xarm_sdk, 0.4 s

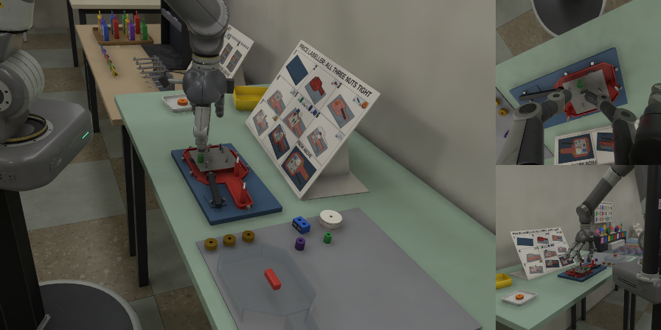R 431 150 963, 0 -1 -100, -10 100 -1, 23, tips 0 -24 176, 30 124 157, 0 22 178, -30 125 156. Base. Camera 607 -769 1450, -6 86 -51, 99 12 9
arm.set_servo_cartesian([431.4, 150.2, 963.4, -179.7, 0.2, -174.3])
arm.set_gripper_position(126)
arm.move_thumb(0.0, -23.9, 175.6)
arm.move_index(30.3, 124.5, 157.2)
arm.move_middle(0.0, 21.9, 177.6)
arm.move_ring(-30.3, 125.3, 156.3)
base.move(0.0, 0.0, 0.0)

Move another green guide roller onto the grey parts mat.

arm.set_servo_cartesian([427.5, 154.3, 946.1, -180.0, -0.1, -174.7])
arm.set_gripper_position(129)
arm.move_thumb(0.0, -23.9, 175.8)
arm.move_index(30.3, 124.3, 157.3)
arm.move_middle(0.0, 22.0, 177.6)
arm.move_ring(-30.3, 125.2, 156.4)
